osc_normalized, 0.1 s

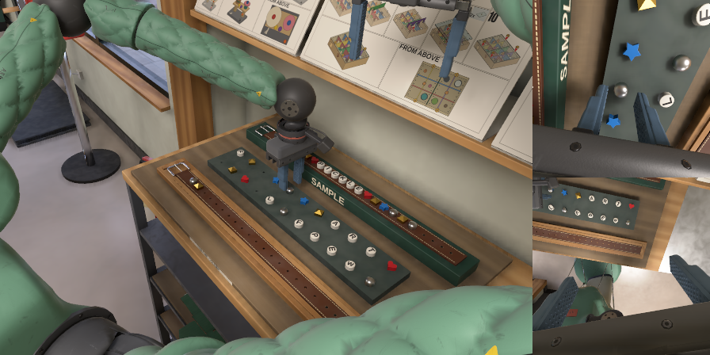R 509 -389 460, 0 0 -100, 0 -100 0, 110. L 680 -165 60, 0 0 -100, -92 40 0, 33. Camera -80 -501 683, 71 37 -59, 47 -88 1

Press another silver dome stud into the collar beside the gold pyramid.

[0.000, 0.001, 0.000, 0.000, 0.000, 0.000, -1.00, -0.001, -0.001, -0.024, 0.000, 0.000, 0.000, 0.40]
